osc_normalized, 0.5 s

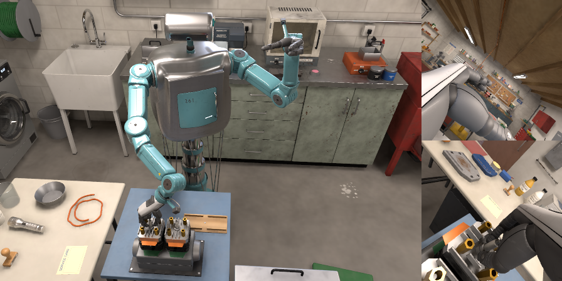R 570 -356 979, 0 0 -100, -21 -98 0, 10, tips 16 30 123, 15 64 125, 6 45 68. L 511 152 1592, 27 -96 5, -92 -28 -27, 96, tips 15 12 123, 21 -106 124, 4 -106 125. Base. Camera 1383 -418 2015, -73 28 -62, 36 93 0

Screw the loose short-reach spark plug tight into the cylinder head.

[0.000, 0.000, 0.000, 0.000, 0.000, 0.000, 1.00, -0.049, 0.085, -0.001, 0.060, -0.077, -0.005, 0.000, 0.000, 0.000, 0.000, 0.000, 0.000, 0.000, 0.000, 0.000, -1.00, 0.000, 0.000, 0.000, 0.000, 0.000, 0.000, 0.000, 0.000, 0.000, 0.000, 0.000, 0.000]
